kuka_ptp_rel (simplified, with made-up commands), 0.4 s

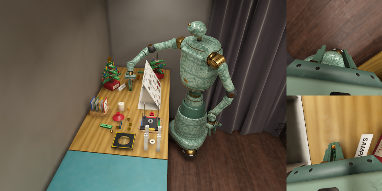R joints 75 46 -97 56 -78 56 -79, 584 -342 827, 22 39 -89, 87 -50 0, 10. L joints -21 27 -38 65 6 -44 -27, 24 339 496, -5 19 -98, 100 2 -5, 54. Torso joints 353. Base. Camera 1319 1329 1954, -39 -73 -56, -88 47 0

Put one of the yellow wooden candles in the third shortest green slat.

R: PTP_REL {A1 -2.12, A2 -1.83, A3 0.84, A4 -3.30, A5 1.11, A6 -0.61, A7 -2.16}
R: GRIP(0.0)
L: PTP_REL {A1 0.02, A2 0.00, A3 0.00, A4 0.07, A5 0.11, A6 -0.15, A7 -0.03}
